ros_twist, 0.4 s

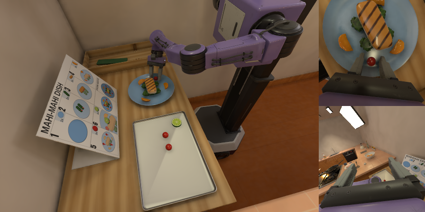R 371 78 554, 22 97 -7, 97 -23 -10, 94. L 501 -2 28, 18 35 -92, 88 -48 -1, 44. Camera 508 701 593, -1 -64 -77, -99 10 -7

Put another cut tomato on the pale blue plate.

right_twist: {linear: {x: 0.000, y: 0.000, z: 0.000}, angular: {x: 0.00, y: 0.00, z: 0.00}}
right_gripper: {position: 0.094}
left_twist: {linear: {x: -0.004, y: 0.061, z: 0.109}, angular: {x: 0.00, y: 0.00, z: -0.14}}
left_gripper: {position: 0.044}
